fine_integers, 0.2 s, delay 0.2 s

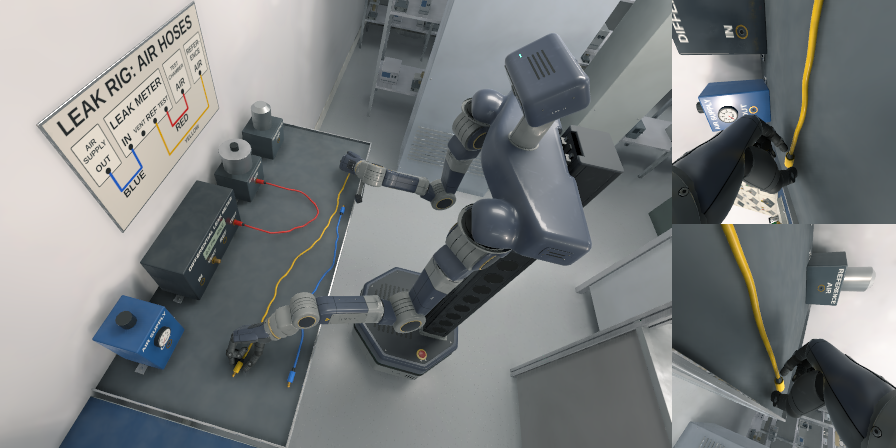R 428 -273 13, -12 -76 -64, 99 -16 0, 14, tips 15 26 124, 15 67 125, 7 43 74, -10 40 66, -22 39 59. L 561 531 15, 12 76 -64, -99 16 1, 14, tips 15 -26 124, 15 -67 125, 7 -43 74, -10 -40 66, -21 -39 60. Base. Camera 345 685 943, 7 -58 -81, -97 -24 9
42800,-27327,1338,18582,15786,-8603,1416,1493,2622,12424,1499,6735,12506,668,4341,7363,-1017,4000,6582,-2163,3865,5926,56110,53051,1483,-15349,18152,7269,1443,1513,-2600,12442,1507,-6750,12518,657,-4337,7392,-999,-4023,6591,-2147,-3917,5988,0,0,0

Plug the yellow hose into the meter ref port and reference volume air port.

42810,-27322,1052,18582,15797,-8595,1304,1543,2797,12415,1491,6571,12502,657,4366,7322,-1022,3991,6584,-2128,3846,5922,56058,53077,1286,-15351,18156,7252,1328,1521,-2804,12442,1500,-6581,12513,571,-4322,7365,-1003,-4014,6592,-2101,-3927,5923,5,3,-1
